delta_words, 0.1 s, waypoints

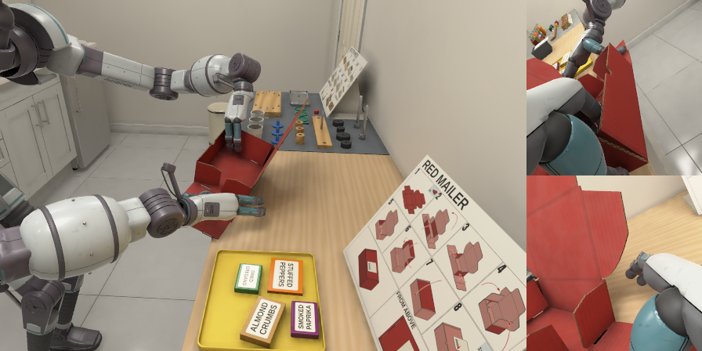R -93 553 890, 1 45 89, 100 8 -5, 119, tips 19 -45 129, 30 158 131, 6 160 132. L -81 503 1162, 1 100 -1, 6 1 100, 29, tips 21 -33 153, 30 -83 155, 6 -83 155. Base. Camera 1460, 1 47 88, 100 -3 0

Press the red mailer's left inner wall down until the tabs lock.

R left 5 up 25 near 36 tipnear 4t502500500i500502499m500501500 L left 16 down 28 near 9 tipaway 0 close 4t500498499i500500500m500501500 B500500500
